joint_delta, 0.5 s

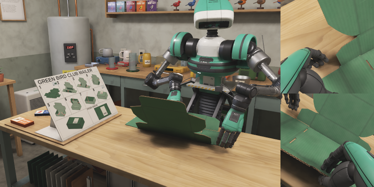R joints 28 31 -52 124 16 -69 51, 414 19 43, 4 27 -96, 95 29 12, 10, tips 15 24 124, 21 49 125, 4 50 125, -12 50 122, -28 52 109. L joints 41 52 -30 90 64 -81 36, 519 296 51, -34 -34 -88, -90 -14 41, 78, tips 15 -1 124, 21 -93 125, 4 -93 125, -13 -94 122, -27 -95 107. Torso joints 265. Base. Camera 1504 646 522, -74 -61 -28, -64 77 0

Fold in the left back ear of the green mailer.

R500500500500500500500490t502527492i498482492m501487495r501492497l500497500 L500500500500500500500501t500501500i500500500m500500500r500500500l500500500 B500500500
